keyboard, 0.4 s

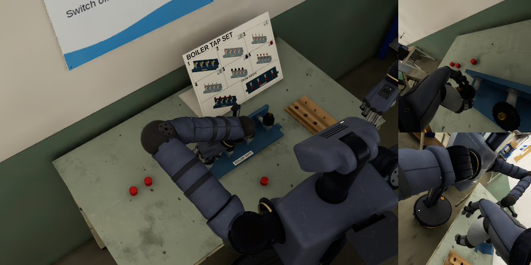R 553 1047 798, 0 100 0, -70 0 -71, 53, tips 15 13 124, 24 81 125, 6 81 125, -10 40 66, -22 39 60. L 35 1230 780, 0 100 0, 100 0 -1, 38, tips 15 -19 125, 24 -72 126, 6 -72 125, -10 -40 65, -21 -40 59. Base. Camera 2139, 0 81 58, 100 0 0

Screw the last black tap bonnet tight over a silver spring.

L> a1 e38 x18 thumb 2 -17 -6 index -1 11 -3 middle 0 11 -4 ring 0 0 -5 little 1 0 -3
